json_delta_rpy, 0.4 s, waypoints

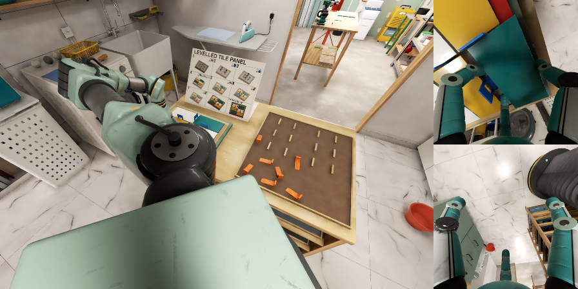R 344 -476 268, 0 0 -100, 0 100 0, 142, tips 0 -82 147, 71 41 147, -71 41 147. L 2 718 40, -3 -4 -100, -73 -69 5, 82, tips 0 62 146, 37 -23 146, -35 -23 146. Base. Head 71 50. Camera 47 74 642, 21 61 -76, 95 -33 0

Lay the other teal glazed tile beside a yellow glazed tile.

{"right": {"position": {"x": 0.1, "y": -0.4, "z": -0.2}}, "left": {"position": {"x": 0.8, "y": -1.3, "z": -4.2}, "rotation": {"roll": 0.2, "pitch": -0.5, "yaw": 0.0}, "grip": 0.59, "thumb": {"thumb_x": 0.0, "thumb_y": 1.6, "thumb_z": 0.1}, "index": {"index_x": 1.3, "index_y": -0.5, "index_z": 0.0}, "middle": {"middle_x": -1.5, "middle_y": -0.9, "middle_z": 0.0}}, "base": {"forward": -0.1, "left": 0.1, "turn_left": 0.0}, "head": {"pan": -0.1, "tilt": 0.0}}
